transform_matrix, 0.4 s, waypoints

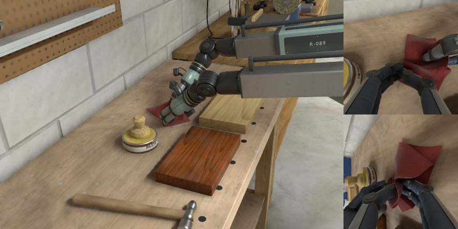R 599 -480 29, 67 20 -71, -54 -52 -66, 0, tips 0 -8 146, 12 3 147, -12 4 147. L 645 -421 24, 34 -63 -70, -91 -41 -7, 0, tips 0 1 144, 12 -4 146, -12 -4 145. Camera 969 613 615, -28 -84 -47, -94 34 -5
right matrix: 0.503 -0.544 0.671 0.599 -0.830 -0.519 0.202 -0.480 0.239 -0.659 -0.713 0.029; gripper: 0.000; thumb: 0.000 -0.008 0.146; index: 0.012 0.003 0.147; middle: -0.012 0.004 0.147
left matrix: 0.250 -0.908 0.335 0.645 -0.661 -0.413 -0.626 -0.421 0.708 -0.065 -0.704 0.024; gripper: 0.000; thumb: 0.000 0.001 0.144; index: 0.012 -0.004 0.146; middle: -0.012 -0.004 0.145

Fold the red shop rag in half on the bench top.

right matrix: 0.505 -0.545 0.669 0.600 -0.830 -0.520 0.203 -0.480 0.238 -0.658 -0.715 0.029; thumb: 0.000 0.005 0.140; index: 0.012 -0.008 0.142; middle: -0.012 -0.005 0.143
left matrix: 0.251 -0.909 0.334 0.642 -0.661 -0.413 -0.626 -0.407 0.707 -0.063 -0.705 0.021; thumb: 0.000 -0.011 0.138; index: 0.012 0.006 0.141; middle: -0.012 0.006 0.141
